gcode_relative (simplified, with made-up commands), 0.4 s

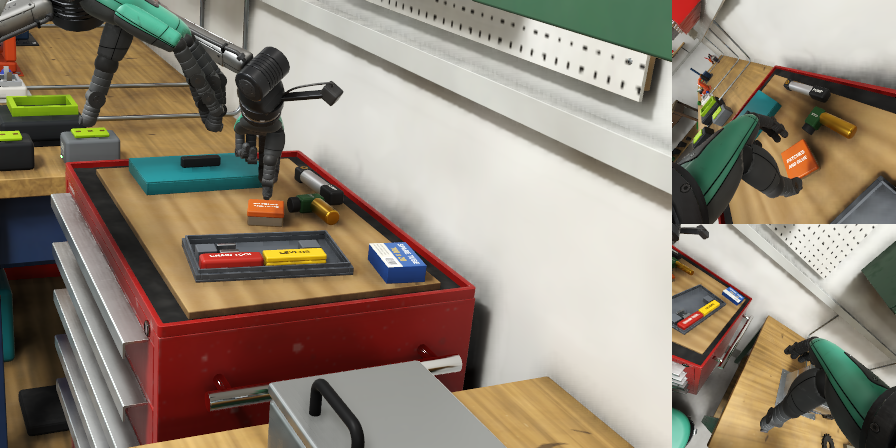R 328 -260 317, 0 0 -100, 100 0 0, 96, tips 15 -12 123, 21 106 124, 4 106 125, -13 107 122, -28 104 102. L 566 228 77, 0 -1 -100, -23 -97 1, 66, tips 15 -6 124, 24 -87 125, 6 -87 125, -10 -40 66, -21 -39 60. Base. Camera 223 -1207 570, 29 89 -35, 96 -28 8

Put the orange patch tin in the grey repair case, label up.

T2 G91 G1 X0.7 Y-0.4 Z-21.9 A0.4 B0.6 C-0.1 S65.6
